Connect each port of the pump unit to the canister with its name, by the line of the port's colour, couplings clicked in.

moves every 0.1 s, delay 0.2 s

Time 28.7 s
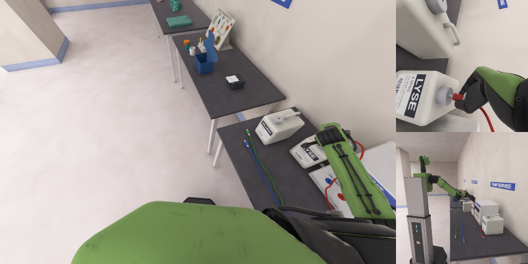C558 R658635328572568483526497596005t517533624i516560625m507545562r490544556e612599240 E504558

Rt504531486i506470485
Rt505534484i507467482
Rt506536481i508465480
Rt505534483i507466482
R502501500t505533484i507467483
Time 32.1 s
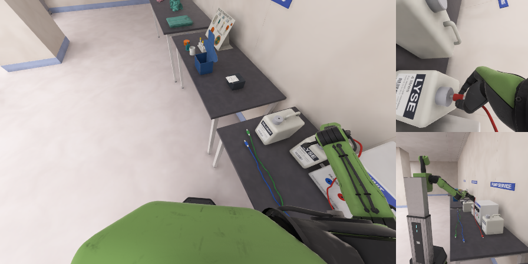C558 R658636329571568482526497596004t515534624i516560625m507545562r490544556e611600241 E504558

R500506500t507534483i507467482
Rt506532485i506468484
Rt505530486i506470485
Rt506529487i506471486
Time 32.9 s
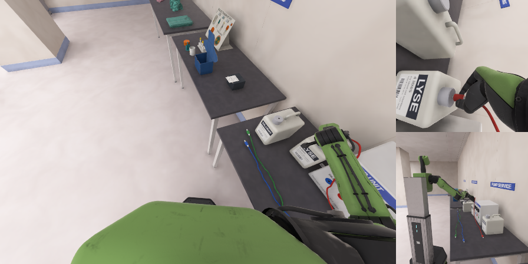C558 R658637329571568482526498596004t516534624i516560625m507545562r490544556e611600241 E504558

Rt500499500i499501500
Rt500498500i499502500
Rt501497499i500503499
hold
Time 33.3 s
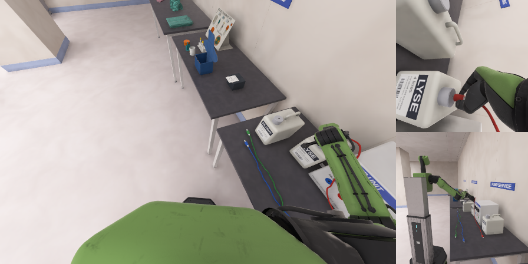C558 R658638329571568482526498596007t515532624i515562625m507545562r490544556e611600241 E504558

R499500500
Rt500498500i500500501
Rt500498501i500500501m500499505r500498504
Rm499499506r500497506
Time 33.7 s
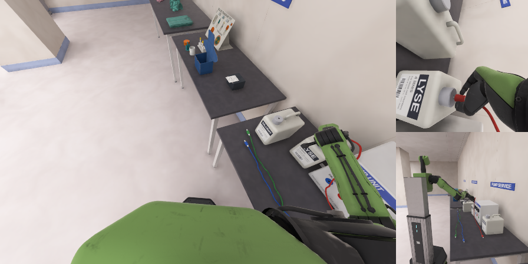C558 R658638328571568482526498596011t516529623i515565625m507545562r490544556e611600241 E504558

Ri500501500m499500506r500497506
Rm500500502r500499505
R500496500m500500502r500500504
R500489501501500498500m500500502r500500503
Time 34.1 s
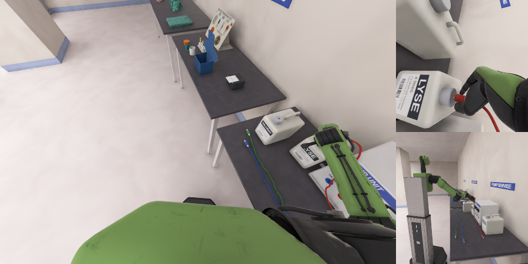C558 R658638328571569482526498596013t515527624i515566626m506544569r490540562e611600241 E504558

R500486501
R500490500500501499500m500500502
R500494500m500500502r500500501
Rm500500502
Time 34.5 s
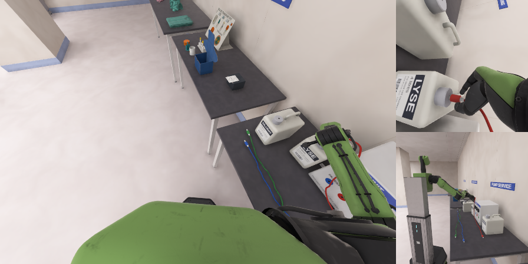C558 R658634329572567482526497596013t515527624i515566626m506544570r490540565e612599241 E504558

Rm500500502
R500500499500500500500m500500502
hold
hold
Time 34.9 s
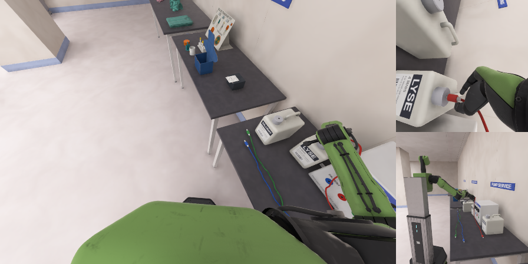C558 R658633329572567482527497596013t516527624i515566626m506544573r490540566e612598241 E504558

Rt499505500i500495500
hold
Rt500503499i500496499
Rt501515496i502485495m500500498r500500498
Rt501503499i501496499m500500501r500500499
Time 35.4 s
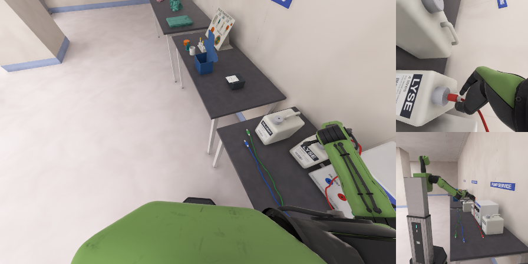C558 R658633329572567482527497596007t515531624i515562626m506544574r490540566e612598240 E504558

Rt501510497i502490497m500500499r500500498
Rt502515494i503485494m500500497r500500497
Rt501513495i502487495
Rt501510497i501490497m500500497r500500497
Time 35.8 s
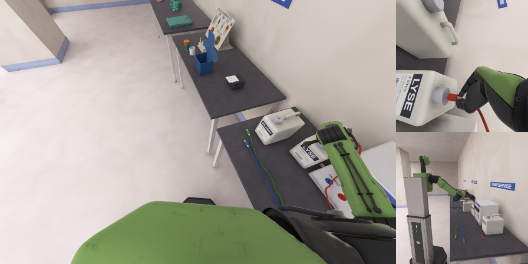C558 R658633329572567482527497596000t515536623i517556624m507544574r490540565e612598240 E504558

Rt500507498i500493498m500500497r500500497
Rt501515495i502485494m500500497
R500500500t503527488i505475487m500500497r500501497
Rm500500497
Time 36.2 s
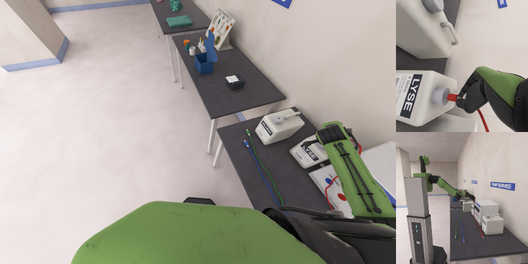C558 R658633329572567482527497596000t515536623i516555624m507544569r490541560e612598240 E504558

Rt503524489i505477488m500500497r500501498
Rt502523490i504478489m500500497r500501498
R499500500t502521492i504480491m500501498
R498501500t502519493i503482492m500501498r500501499
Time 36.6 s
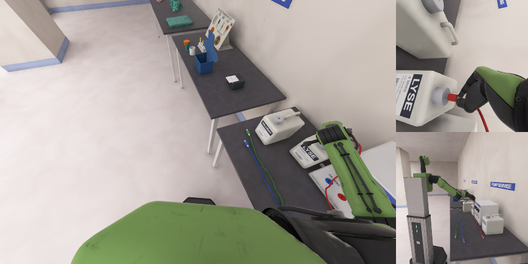C558 R658633329572567482527497596000t515537623i516555624m507544565r490542558e612598240 E504558

R499503499t502517494i503483493r500501499
R499505499t501514495i501485494
R500508499499500501500t500511497i497488496
R501509499t501508498i499491497
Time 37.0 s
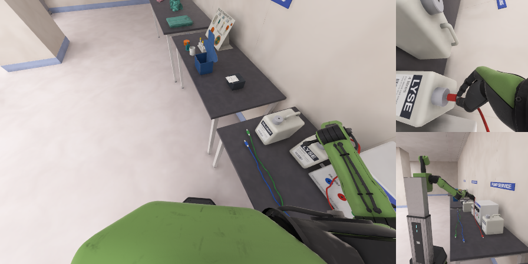C558 R658633329572567483527496596000t516538623i520555625m507545563r490543556e613598240 E504558

R502510499499500501500t502506499i500493498
R502510499t502505499i500494498m500500501r500500501
Rt503503499i501496499m500499502r500499502
Ri501497499m500499503r500499503
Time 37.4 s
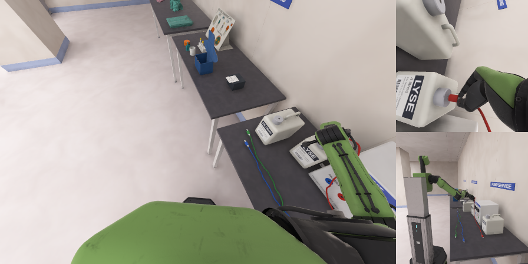C558 R658634329572567483526497597000t513537624i516555625m507545562r490543556e612599241 E504558

Rt502502500m500499504r500499503
Rt502501500i500498500m500500504r500499503
Rm500500504r500499503
R503508498t502504499i501495499m499500503r500499503
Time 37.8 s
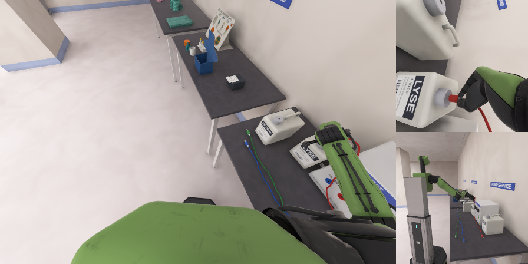C558 R658634329572568483526497597000t513537624i516556625m507544566r490542559e612599241 E504558

R504509496t503509498i502490497m500500501r500500501
R505511495m500500497r500501497
R505514495499500501500t502507498i501492497r500500497
R505517495499500502500t502505498i501493498m500500497r500501497
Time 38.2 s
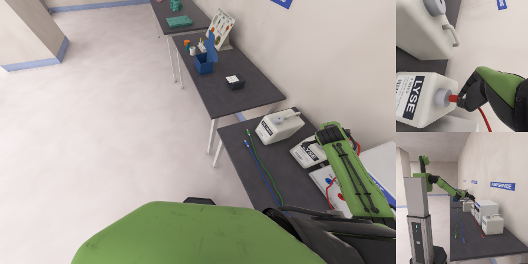C558 R658634329572567483526497597000t514538624i516555625m506544569r490541562e613599240 E504558

R505518496t502504499i501495499
R504519495498501502500t502502500i501495499m500500501r500500501
R505521495i501495499r500499502
R506523496497501503500t502501500i501495499m500500503r500499503
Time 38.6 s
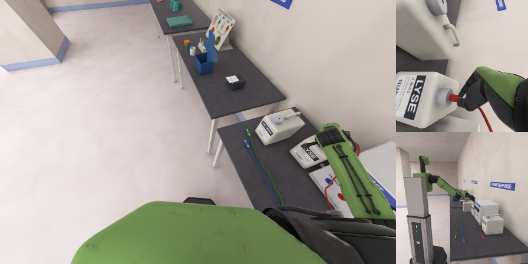C558 R659636329572568485525496597000t513538624i516557626m507544566r490542558e613599240 E504558

R507522495m500500503r500499503
Rt504501500
Rt509500501i501493498m500500502r500500502
Rm500500502
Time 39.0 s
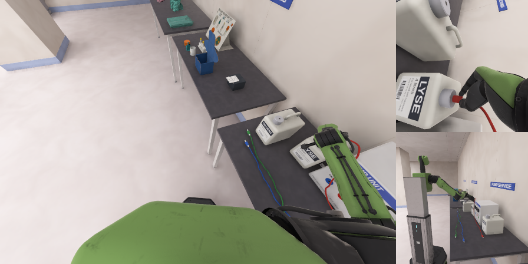C558 R658638329571568484525497597000t506539623i515561627m507544569r490541562e613600240 E504558

Rr500500501
Rr500500501
R508511497499501501500t505500501i501496499
R506504498t501500500i500499500r500500499
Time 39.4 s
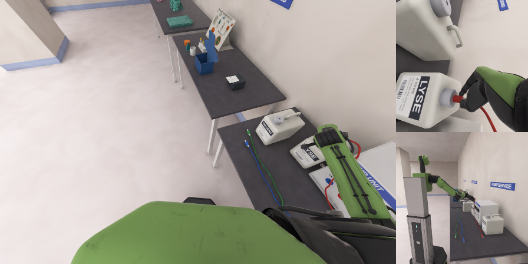C558 R658638329571568484525497597000t506539623i515561627m507544572r490541563e613600240 E504558

R505500499499501500500t500499500i500501500m500500499r500500499
R505500499t500497500i500502500
R504500499500501500500t500496500i500504499
Rt502492501i499507499m500500501r500500501
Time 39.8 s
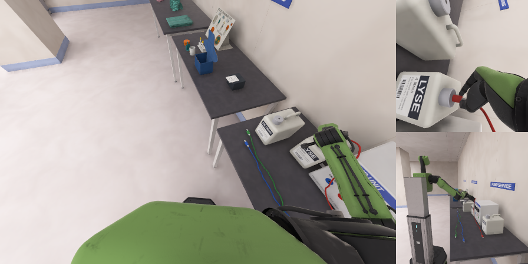C558 R657637328571568483525498597002t506537623i515563627m507544571r490541563e611600239 E504558

R501497500t506490501i499505498m500500502r500500502
R501492501500500499500t506494501i499502499
R501489503500500498500t505498501i500499500m499500502r500500502
R501491502t503500500i500498500
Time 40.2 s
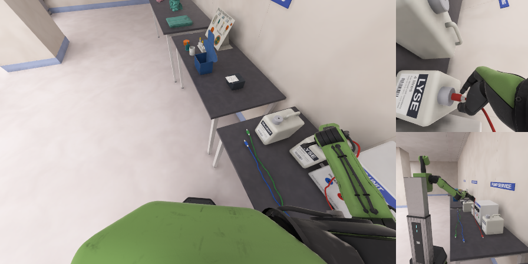C558 R658636328571568482526498596014t511528624i515568625m507544573r490541564e612599240 E504558

R500494501i500498500
R500497499500501500500m500500501
hold
R500500500500500500500t501500501i500499500
